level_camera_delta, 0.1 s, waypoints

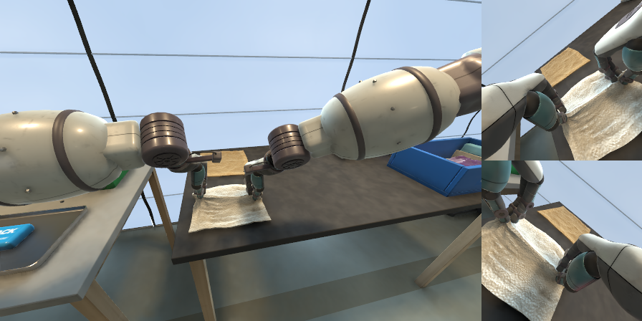R 49 373 438, 1 100 0, -35 0 94, 0, tips 23 50 152, 31 70 154, 7 70 153. L -130 338 407, 0 100 0, 4 0 -100, 0, tips 21 -51 152, 27 -69 154, 5 -67 153. Base. Head -11 29. Camera 407, 0 48 88, 100 0 0

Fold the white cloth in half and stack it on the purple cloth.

R500493500500500500500t502528488i498479491m500492497 L500501500500499500501t504472487i502521491m501509496 B500500500 E496500
